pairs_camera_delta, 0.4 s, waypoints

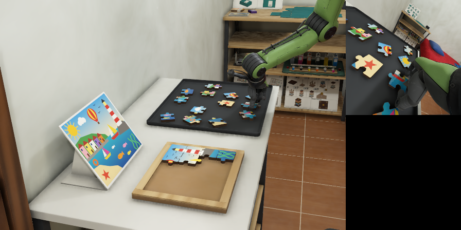R 309 -31 1571, 3 92 40, 39 -38 84, 27, tips 17 18 107, 16 76 108, 6 43 67, -10 40 59. Base. Camera 623, -3 -91 -40

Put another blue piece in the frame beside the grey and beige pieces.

position x=-2 y=-18 z=-7 rotation rx=+0.6 ry=-1.1 rz=-0.2 grip=-15 thumb thumb_x=+0 thumb_y=+8 thumb_z=-3 index index_x=+1 index_y=-9 index_z=-3 middle middle_x=+0 middle_y=+1 middle_z=-3 ring ring_x=+0 ring_y=+1 ring_z=-2
